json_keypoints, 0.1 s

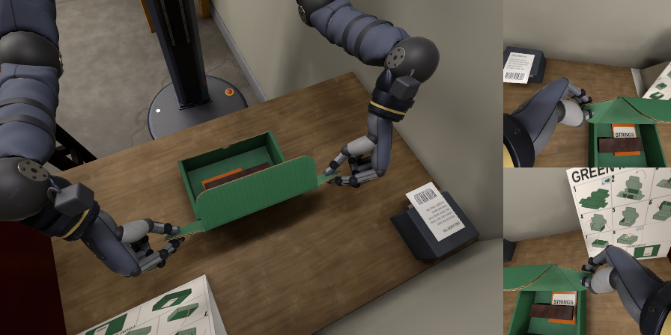R 727 -153 167, -12 72 -68, 91 -20 -36, 0, tips 15 39 124, 24 51 125, 7 53 125, -10 40 61, -21 40 55. L 716 159 167, -6 -72 -69, -89 -27 36, 0, tips 14 -39 124, 23 -52 125, 6 -53 126, -10 -40 62, -21 -39 56. Base. Camera 829 -73 631, -35 18 -92, 35 94 5
{"right": {"points": [740.6, -239.4, 248.9, 717.6, -150.8, 170.6, 735.7, -154.8, 163.3], "thumb": [14.7, 39.1, 124.2], "index": [23.9, 50.9, 125.4], "middle": [6.8, 53.2, 125.0], "ring": [-9.7, 39.6, 61.0], "little": [-20.8, 39.5, 55.3]}, "left": {"points": [723.0, 245.6, 250.1, 707.1, 156.2, 171.0, 724.9, 161.6, 163.8], "thumb": [14.4, -39.3, 123.7], "index": [23.0, -51.7, 124.9], "middle": [6.3, -53.3, 125.5], "ring": [-9.6, -40.1, 61.9], "little": [-20.9, -39.2, 56.1]}, "base": [0.0, 0.0, 0.000]}

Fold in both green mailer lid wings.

{"right": {"points": [716.1, -231.0, 257.8, 708.9, -145.6, 173.3, 726.1, -153.1, 166.6], "thumb": [17.1, 55.3, 118.0], "index": [21.8, 42.2, 121.6], "middle": [5.5, 46.4, 121.8], "ring": [-9.8, 39.7, 59.5], "little": [-20.9, 39.4, 54.7]}, "left": {"points": [700.1, 237.6, 257.9, 699.1, 151.4, 173.9, 715.8, 160.0, 167.2], "thumb": [17.0, -54.5, 118.2], "index": [21.7, -46.1, 122.9], "middle": [5.5, -44.8, 121.2], "ring": [-9.6, -40.1, 58.9], "little": [-20.0, -40.2, 54.5]}}
